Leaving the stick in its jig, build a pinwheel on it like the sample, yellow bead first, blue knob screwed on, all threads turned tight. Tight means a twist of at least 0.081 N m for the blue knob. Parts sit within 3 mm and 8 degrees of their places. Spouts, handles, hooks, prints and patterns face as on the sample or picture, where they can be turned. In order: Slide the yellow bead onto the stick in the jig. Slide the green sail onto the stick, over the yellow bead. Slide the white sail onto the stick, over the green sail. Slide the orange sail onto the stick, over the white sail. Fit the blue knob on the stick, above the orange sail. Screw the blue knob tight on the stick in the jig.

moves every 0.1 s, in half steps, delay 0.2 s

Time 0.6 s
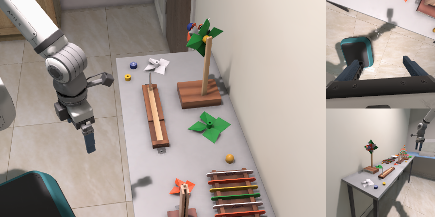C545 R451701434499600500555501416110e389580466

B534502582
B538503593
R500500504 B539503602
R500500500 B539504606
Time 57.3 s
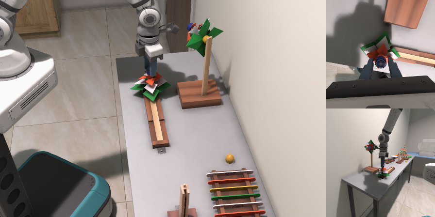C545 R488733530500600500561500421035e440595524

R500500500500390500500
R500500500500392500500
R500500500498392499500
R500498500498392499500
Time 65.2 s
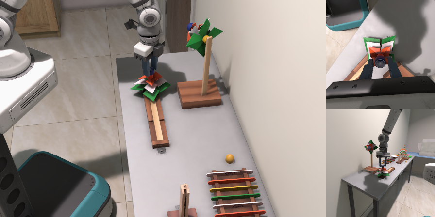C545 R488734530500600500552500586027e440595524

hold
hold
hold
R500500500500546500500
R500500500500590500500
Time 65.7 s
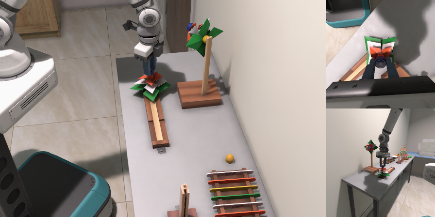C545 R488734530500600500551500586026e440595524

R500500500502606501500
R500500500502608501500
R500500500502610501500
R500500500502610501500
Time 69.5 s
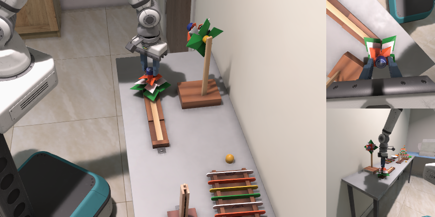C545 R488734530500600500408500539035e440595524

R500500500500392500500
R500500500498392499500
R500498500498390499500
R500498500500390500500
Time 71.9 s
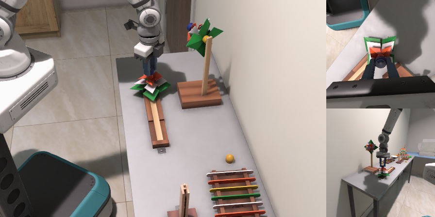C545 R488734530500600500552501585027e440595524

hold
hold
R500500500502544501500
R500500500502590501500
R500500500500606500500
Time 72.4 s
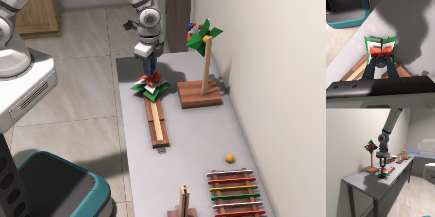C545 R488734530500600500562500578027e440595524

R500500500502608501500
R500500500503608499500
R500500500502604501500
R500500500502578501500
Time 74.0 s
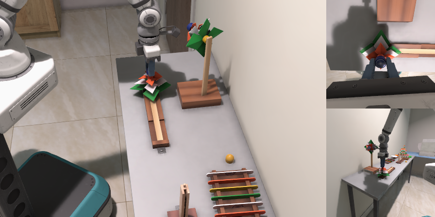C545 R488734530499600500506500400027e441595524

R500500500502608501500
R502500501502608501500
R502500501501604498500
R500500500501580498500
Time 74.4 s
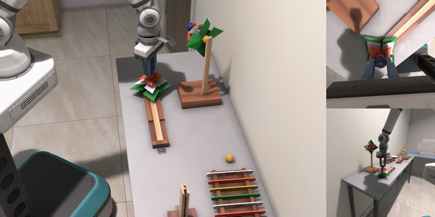C545 R488734530499600499425499434027e441595524

R500500500503552499500
R502500501503538499500
R502500501501536498500
R502500501501536498500
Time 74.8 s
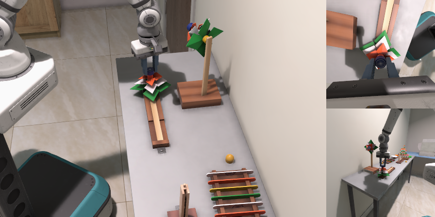C545 R488734530500600500405499468027e441595524

R502500501501540498500
R502500501501566498500
R502500501503588499500
R500500500500484500500
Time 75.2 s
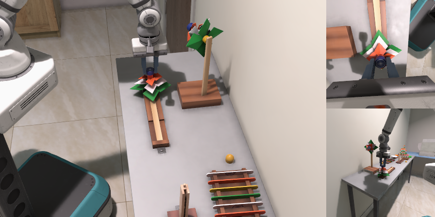C545 R488734530499600500400499500027e441595524

hold
hold
hold
hold
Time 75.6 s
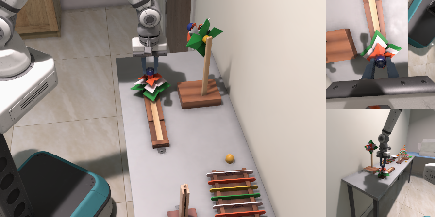C545 R488734530499600500400499493026e441595524

R500500500500520500500
R500500500500538500500
R500500500498544499500
R500500500500542500500
R500500500500536500500
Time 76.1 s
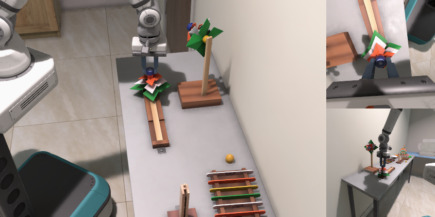C545 R488734530500600500401500515026e441595524

R499500497500532500500
R498500499500522500500
hold
R500500500
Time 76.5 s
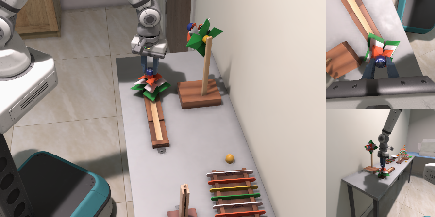C545 R488734530500600500406500533027e440595524

hold
R500500500500506500513
hold
hold
hold
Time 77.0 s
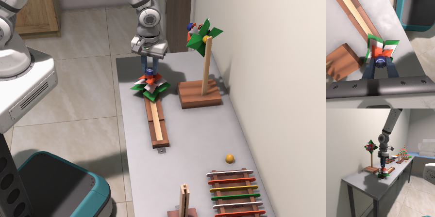C545 R488734530500600500406500534028e440595524

hold
hold
R500496500500500500507
R500480500
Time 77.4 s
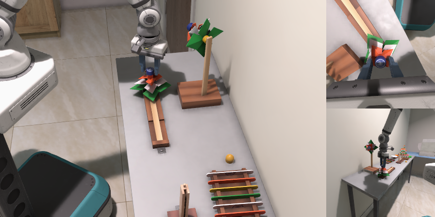C545 R488734530500600500407500536044e441595524

R500462500500500500534
R500438500
R498422499500500500540
R498414499500500500540
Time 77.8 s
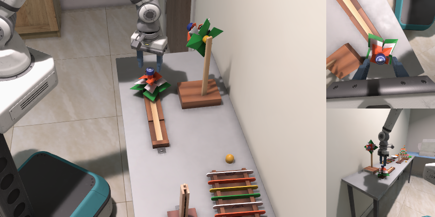C545 R488726530500600500407500536064e435591523

R500418500499500502537
R500434500
R500454500
R500476500
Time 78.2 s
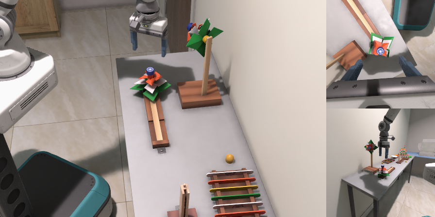C545 R488708530499600499407500536105e424584522

hold
hold
hold
hold
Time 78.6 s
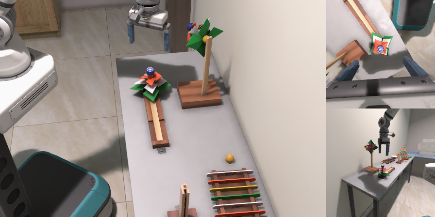C545 R488706530499600499407499536110e422583522

hold
hold
hold
hold
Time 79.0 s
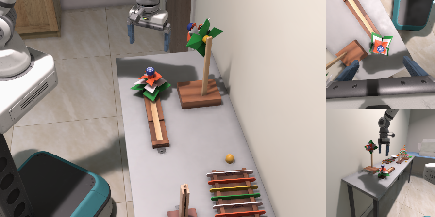C545 R488706530499600499407499536110e422583522

hold
hold
hold
hold
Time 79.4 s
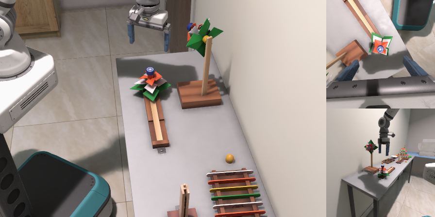C545 R488706530499600499407499536110e422583522

done
